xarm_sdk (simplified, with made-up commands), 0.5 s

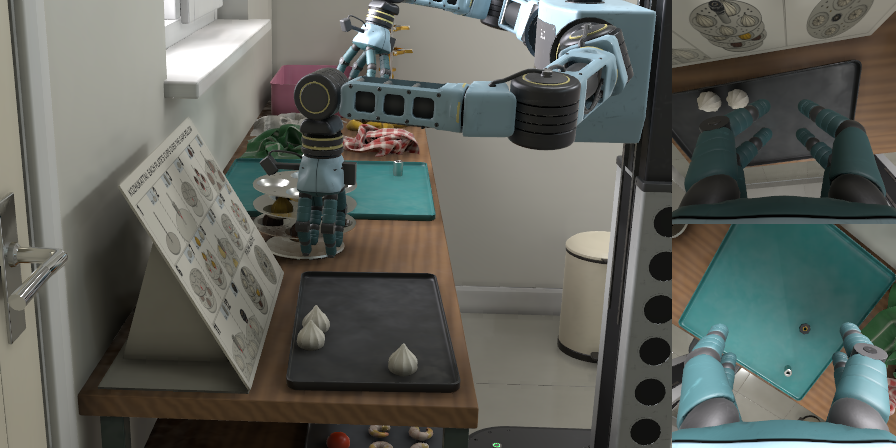R 460 -312 222, 28 20 -94, 58 -82 0, 112, tips 18 -66 131, 19 66 131, -19 66 131, -19 -66 131. L 489 426 111, 0 -1 -100, -15 -99 1, 28, tips 19 22 131, 19 -22 131, -19 -22 131, -19 22 131. Base. Camera 400 1782 564, 5 -95 -30, -100 -5 1
right.set_servo_cartesian([460.0, -312.3, 221.6, -179.9, -20.2, 35.3])
right.set_gripper_position(850)
right.move_thumb(18.4, -66.3, 131.2)
right.move_index(18.6, 66.4, 130.9)
right.move_middle(-18.6, 65.9, 131.4)
right.move_ring(-18.6, -65.6, 131.4)
left.set_servo_cartesian([489.4, 425.6, 110.5, 179.4, -0.1, -8.4])
left.set_gripper_position(212)
left.move_thumb(18.5, 22.1, 131.4)
left.move_index(18.6, -21.9, 131.2)
left.move_middle(-18.6, -21.5, 131.3)
left.move_ring(-18.6, 22.2, 131.3)
base.move(0.0, 0.0, 0.0)

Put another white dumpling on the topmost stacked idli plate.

right.set_servo_cartesian([460.2, -312.2, 221.5, -179.9, -20.1, 35.3])
right.set_gripper_position(847)
right.move_index(18.6, 66.7, 131.6)
right.move_middle(-18.6, 65.0, 131.3)
right.move_ring(-18.6, -65.7, 131.3)
left.set_servo_cartesian([491.0, 510.2, 60.3, 180.0, 0.2, 0.1])
left.set_gripper_position(213)
left.move_index(18.6, -22.0, 131.1)
left.move_middle(-18.6, -21.4, 131.4)
left.move_ring(-18.6, 22.3, 131.2)
base.move(0.0, 0.2, 0.0)
